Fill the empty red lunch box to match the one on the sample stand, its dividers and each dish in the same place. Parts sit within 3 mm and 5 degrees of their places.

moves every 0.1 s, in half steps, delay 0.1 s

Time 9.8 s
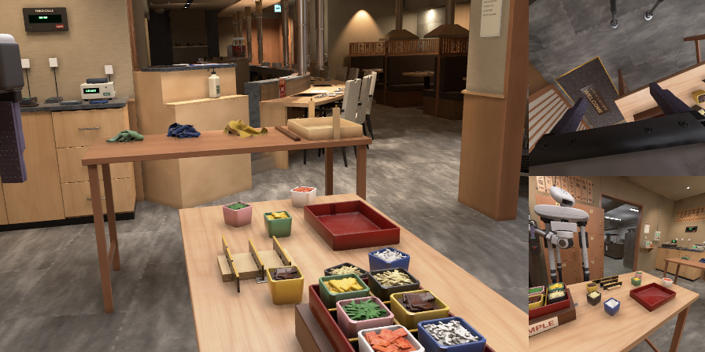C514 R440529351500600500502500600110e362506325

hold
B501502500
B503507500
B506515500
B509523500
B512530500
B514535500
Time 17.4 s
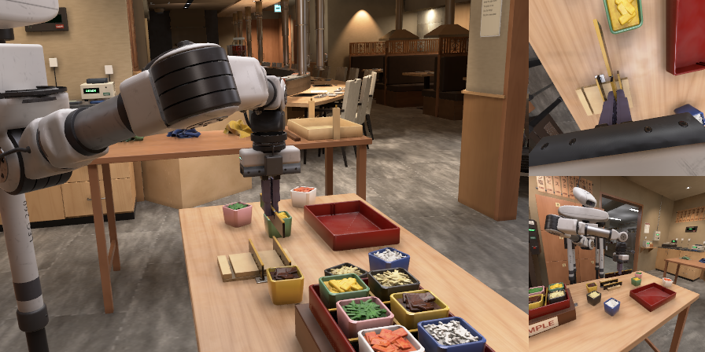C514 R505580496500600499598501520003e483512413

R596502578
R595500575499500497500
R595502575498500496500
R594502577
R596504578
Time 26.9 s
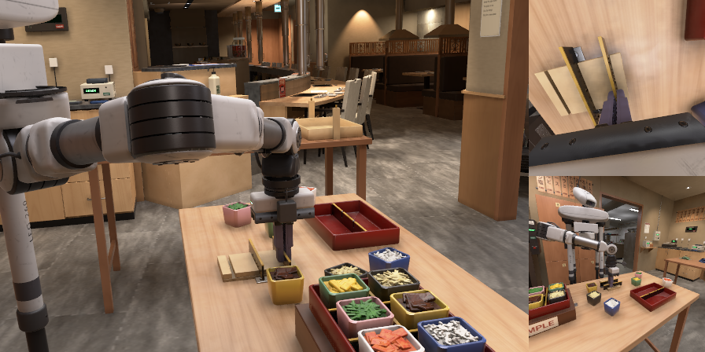C514 R505596476500600500598500520003e473519394

R501424505500516500500
R506426513500530500500
R517440530500538500500
R528460548500538500500
R533480563500538500500
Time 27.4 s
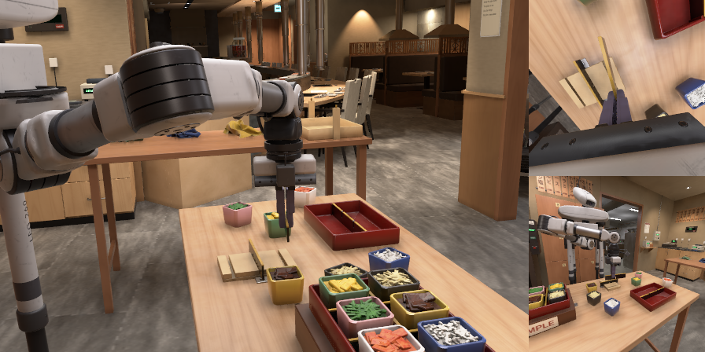C514 R507581480500600500600500500003e473511396

R538494567500540500500
R540500571500540500500
R542500572501538498500
R540500571501538498500
R540500571501540498500
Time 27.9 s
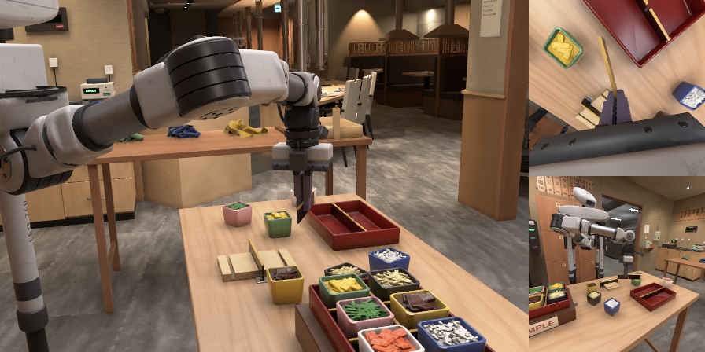C514 R518579499500600500593500463003e484509417

R540500571500540500500
R540500571500538500500
R541500569501538498500
R541500569501538498500
R540500571501540498500
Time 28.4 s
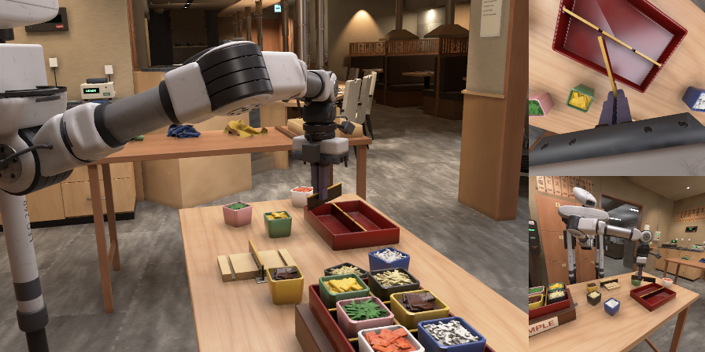C514 R529579517500600500575500434003e490511436

R538502570500540500500
R538510567501538498500
R534520561501536498500
R524540539501526498500
R511550518500514500500
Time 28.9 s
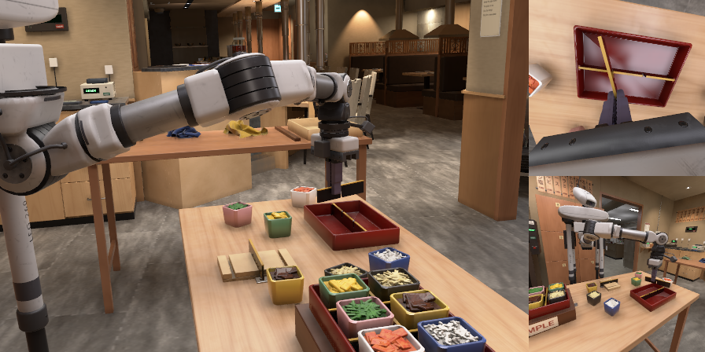C514 R537583532500600500551500414003e493516454

R502540504500506500500
hold
hold
hold
hold
hold
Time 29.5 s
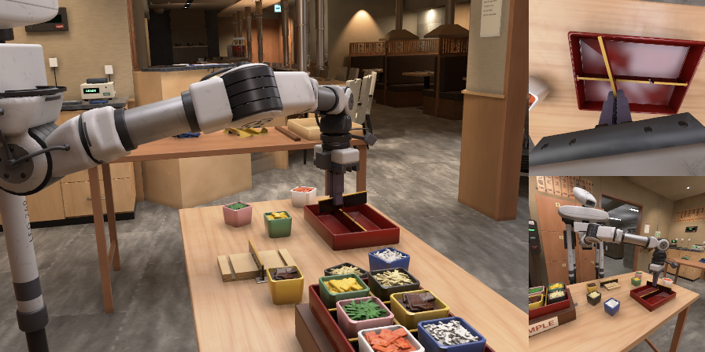C514 R538588533500600500548500412003e494518455

hold
R500502500
R500506500498502499500
R500508500
R499508502
R500510500500502500500
R499510502500506500500
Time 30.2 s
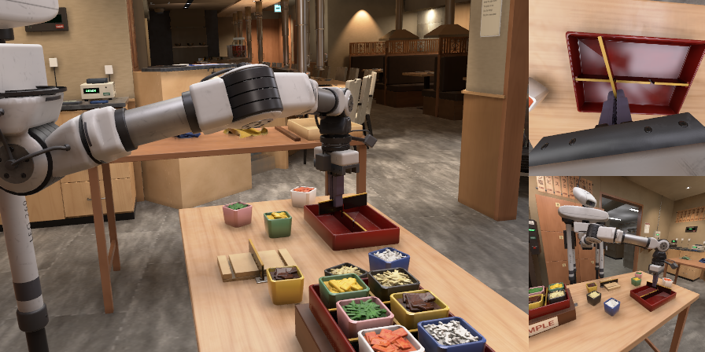C514 R538590533500600499547499412003e494519456

R499508502500516500500
R498506503500524500500
R498508503500528500500
R500510504500530500500
R500510504500526500500
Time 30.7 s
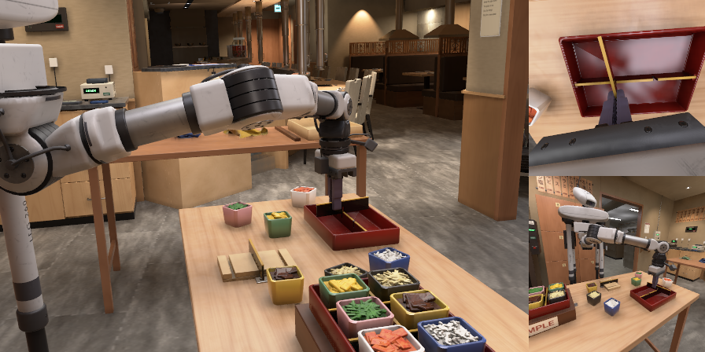C514 R537592533500600499534499406003e494519456

R500510504500518500500
R499512502
R500512500
R500512500
R500512500
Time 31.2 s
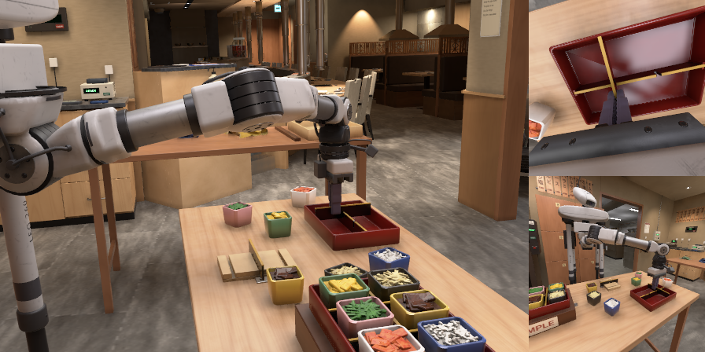C514 R537595534500600499521499402003e494521457

R500512500
R500512500500502500500
R500510500
R500510500
hold
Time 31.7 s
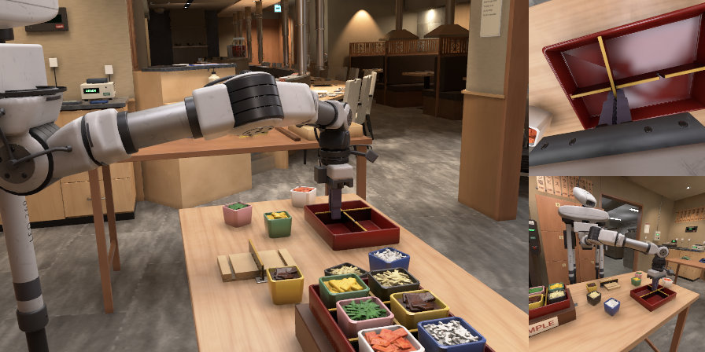C514 R537598534500600499520499402003e494522457

hold
hold
hold
R500502500500500500515
hold
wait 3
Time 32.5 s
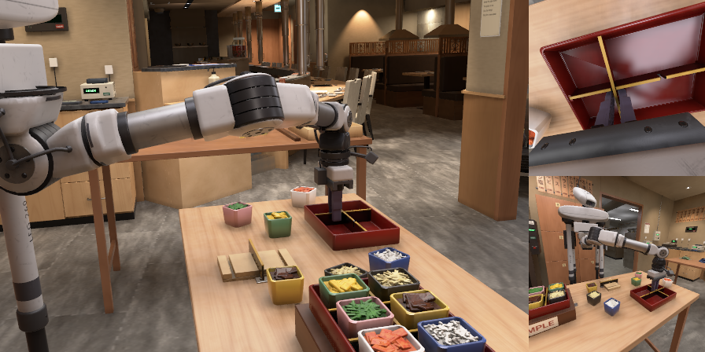C514 R537598534500600499520499402018e494522457

hold
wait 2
R498468499500498500506
R496440495500496500500
R487430483501484498500
R477448468500468500500
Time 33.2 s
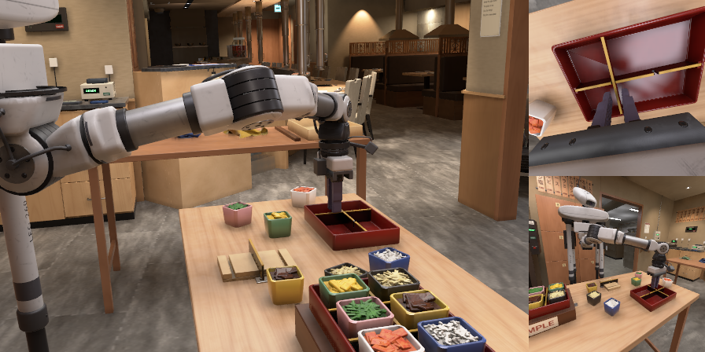C514 R536589533500600499525499403018e493517455

R469468453500458500500
R462484446499458502500
R459492442500458500500
R458498441500458500500
R459500442500458500500
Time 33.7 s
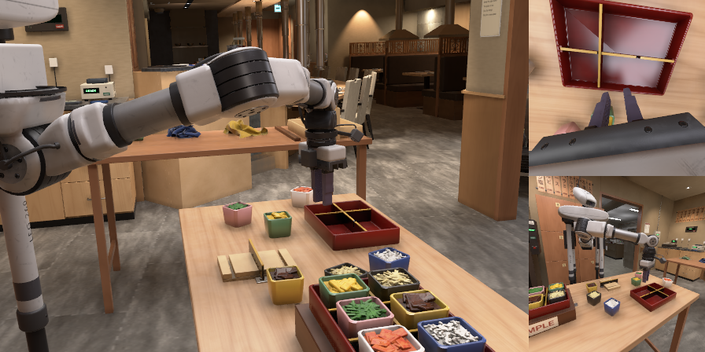C514 R527585520501600500558499418024e491512438

R459502442499458502500
R459500442499458502500
R458500441499458502500
R458500441499458502500
R458500441499458502500
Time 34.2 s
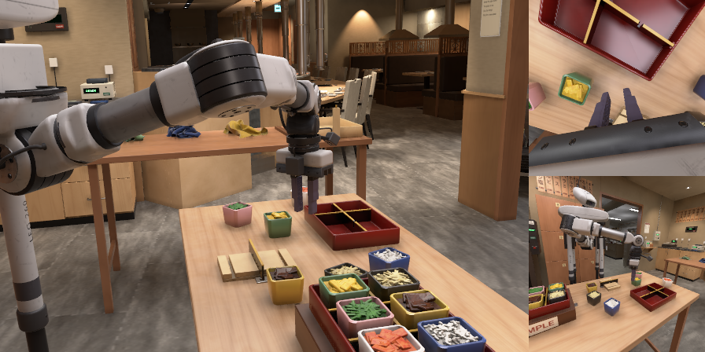C514 R517585506501600500581499442024e487510425

R459500442499458502500
R459500442500458500500
R459502442500458500500
R458502441499458502500
R458500441499458502500
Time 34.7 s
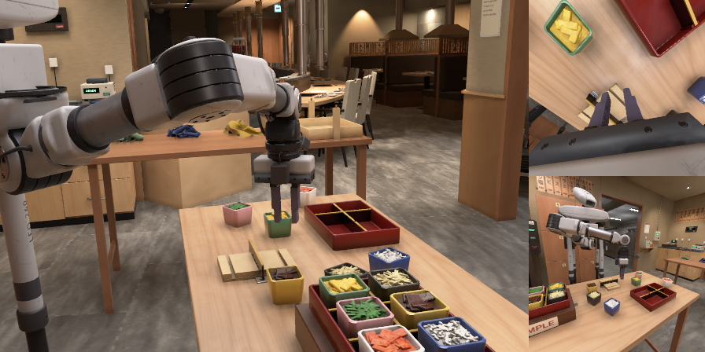C514 R505585490501600500598499479024e479510406

R458500441499458502500
R459502442499458502500
R461506443499460502500
R464514450500466500500
R470518460500474500500
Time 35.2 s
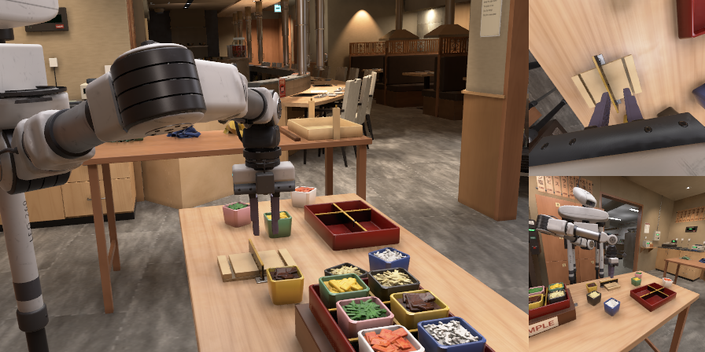C514 R496585477500600500599500512024e471511394

R483514477
R495506493499496502500
R500502500
hold
hold
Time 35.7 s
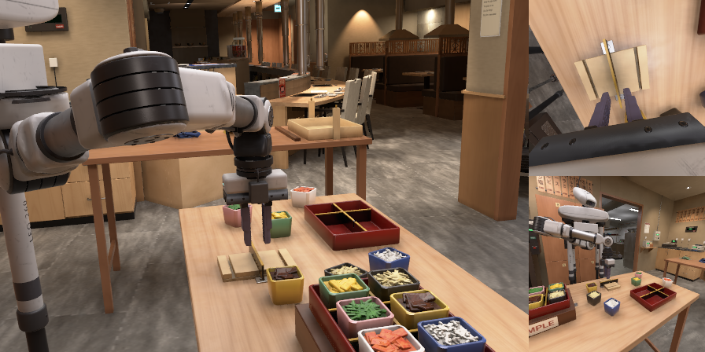C514 R493588473500600500598500520024e467513389

R500514500500500500494
R500530500
R500542500
R500544500
R500534500
R502520501
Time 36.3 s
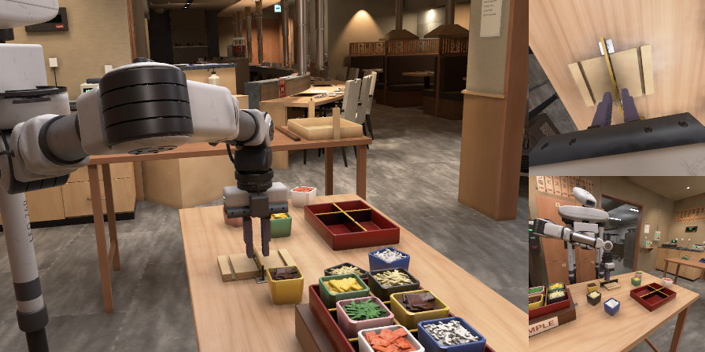C514 R493596473500600500598500520018e469517389

R499508502
hold
R500500500
R501500498500500500482
hold
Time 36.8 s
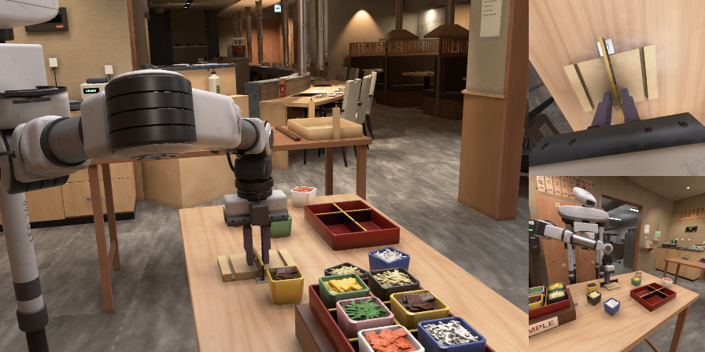C514 R493598473500600500598500520018e469517389

R500500500
hold
hold
hold
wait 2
R501472503
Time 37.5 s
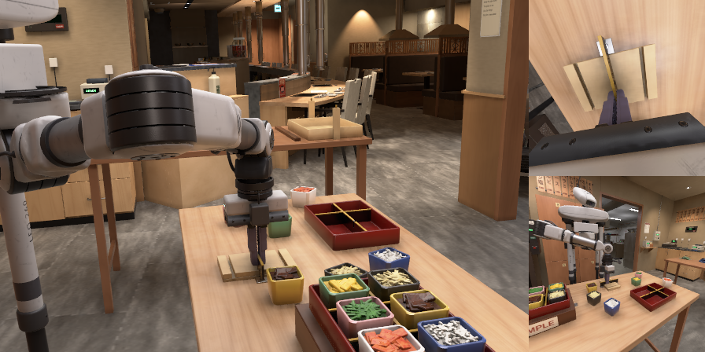C514 R493598473500600500598500520003e469517389

R504446505500504500500
R515436513500516500500
R527446525500530500500
R539462536500536500500
R547474543500538500500
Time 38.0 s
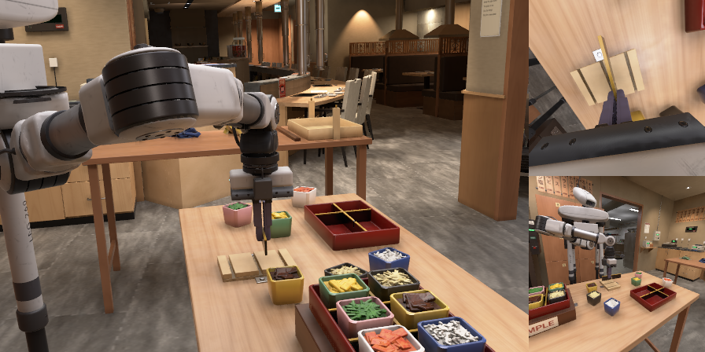C514 R498585478500600500600500503003e470511394

R550484545500540500500
R552488546501540498500
R553494544501540498500
R552498546500538500500
R552500546500538500500
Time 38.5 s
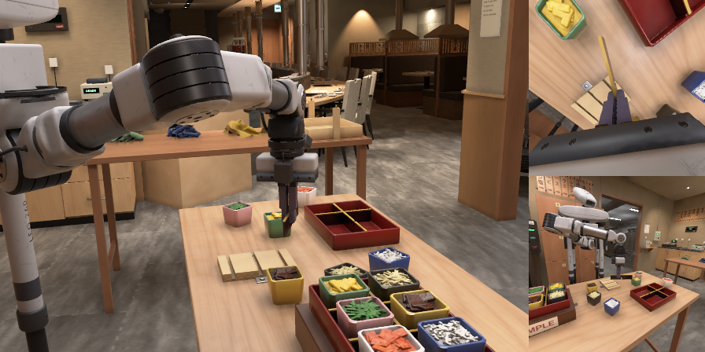C514 R511582489500600500595500469003e479509407

R552500546501538498500
R552500546501540498500
R552500546501540498500
R552500546500538500500
R552500546500538500500
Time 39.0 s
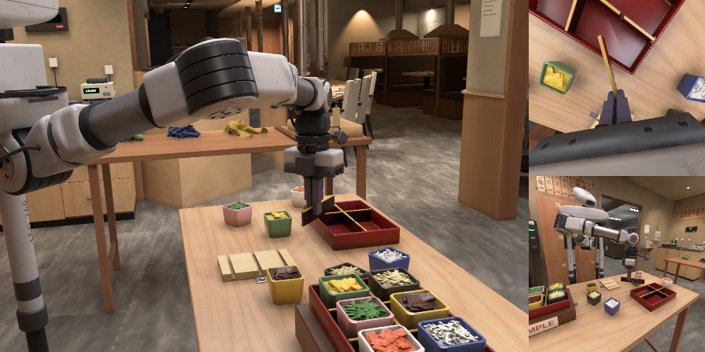C514 R524582501500600500579500439003e486510421

R552502546501538498500
R552502546501540498500
R552504546501540498500
R550510545500536500500
R540524534498526499500
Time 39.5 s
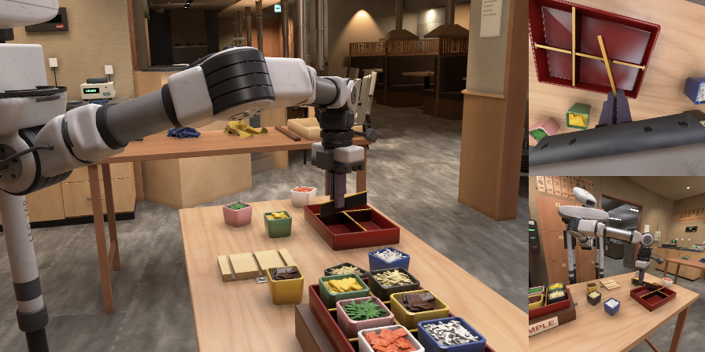C514 R538584512499600500554500416003e491513436

R527536522501514498500
R513528510501506498500
hold
hold
R499498502
hold
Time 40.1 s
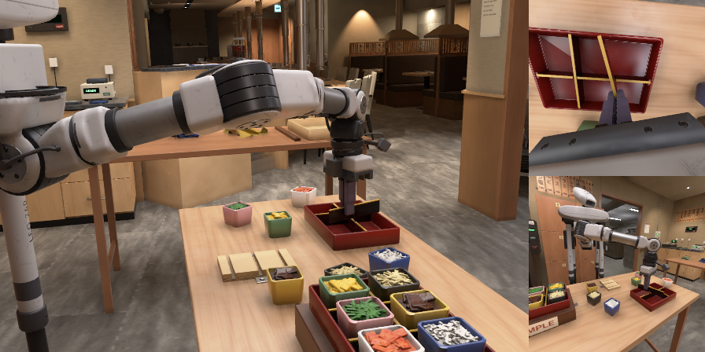C514 R541589515500600500548500412003e493517440

R499500502
R498502499500502500500
R498506499
R500508500
R499510502498502499500
R499508502498504499500
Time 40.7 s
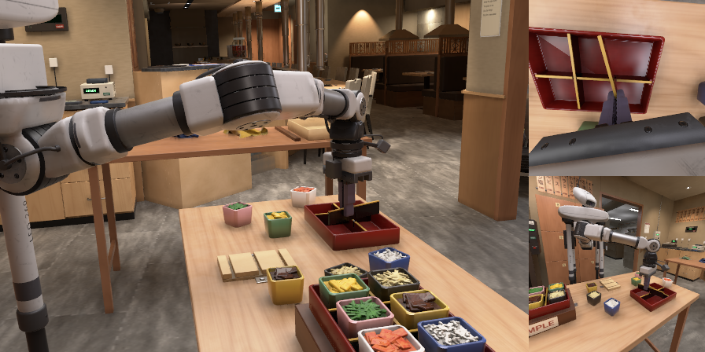C514 R541590515500600500548500412003e493517440

R499508502500510500500
R499508502500520500500
R498508503500526500500
R497508505500530500500
R500508504500528500500
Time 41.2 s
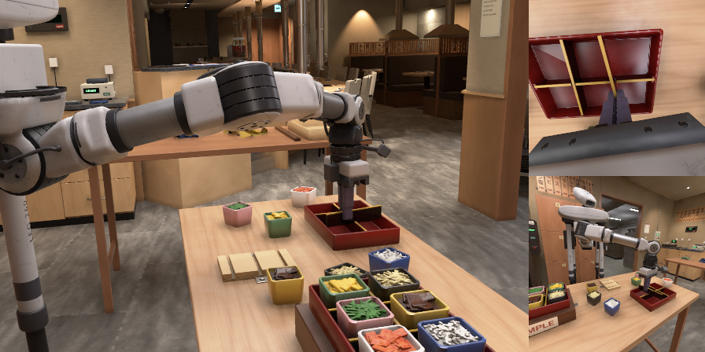C514 R540592516500600499531499405003e493517442

R500510504500522500500
R499512502500514500500
R499512502
R500512500
R500512500
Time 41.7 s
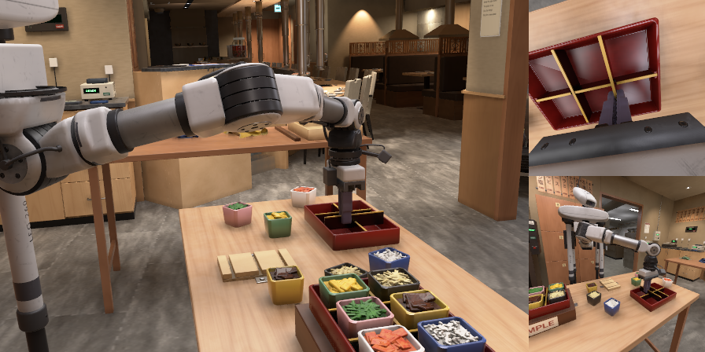C514 R540594517500600499521499402003e493518442

R500512500
R500514500
R500512500
R500510500
R500506500
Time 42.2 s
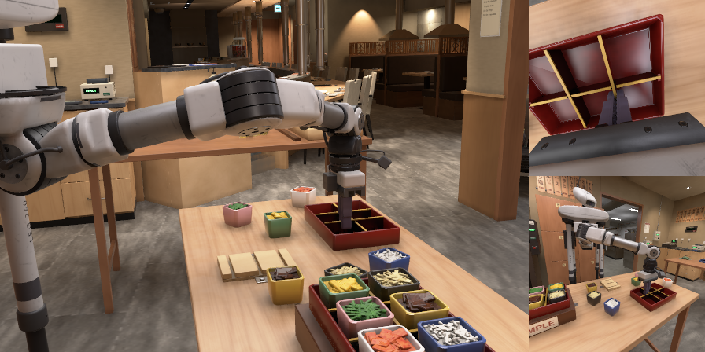C514 R540598517500600499521499402003e494520443

R500504500
hold
hold
R500502500501500498515
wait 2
R500502500500500500500
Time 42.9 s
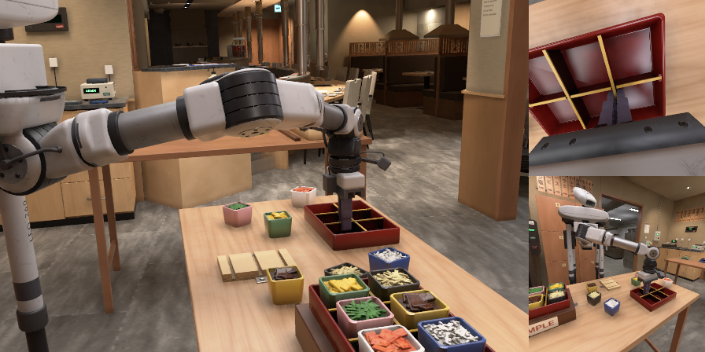C514 R540598517500600500521500402018e494520442

hold
hold
hold
hold
R500472500
R493446501500500500540
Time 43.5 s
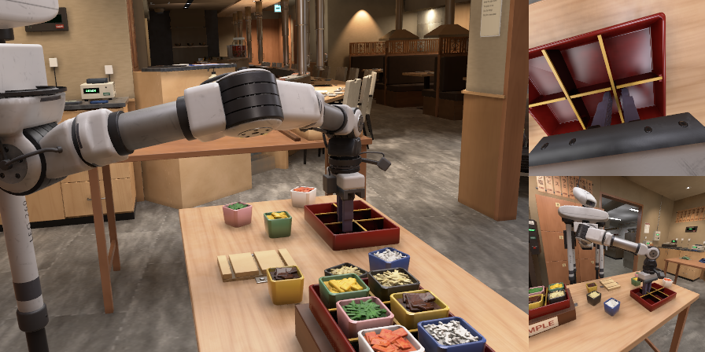C514 R540597517500600500521500402018e494519442

R464436507500500500540
R429448512500502500540
R404466519500502500540
R395484518499502502540e492486477
R391496521501502503531e497500482
